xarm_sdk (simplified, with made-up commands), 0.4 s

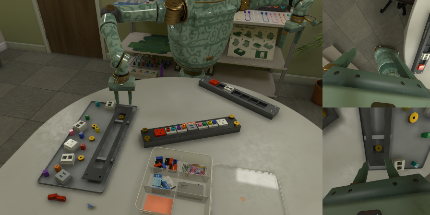R 302 -619 86, 0 0 -100, -48 -88 0, 47. L 435 293 234, 0 0 -100, 0 -100 0, 110. Base. Camera 1196 -938 763, -69 40 -61, 50 87 1
right.set_servo_cartesian([301.9, -619.1, 86.5, 179.9, 0.2, -28.9])
right.set_gripper_position(362)
left.set_servo_cartesian([434.5, 293.1, 234.2, 180.0, 0.1, 0.1])
left.set_gripper_position(850)
base.move(0.0, 0.0, 0.0)

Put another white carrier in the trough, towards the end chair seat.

right.set_servo_cartesian([223.0, -660.0, 64.8, 179.6, 0.5, -32.9])
left.set_servo_cartesian([434.6, 293.2, 233.7, 180.0, 0.0, 0.1])
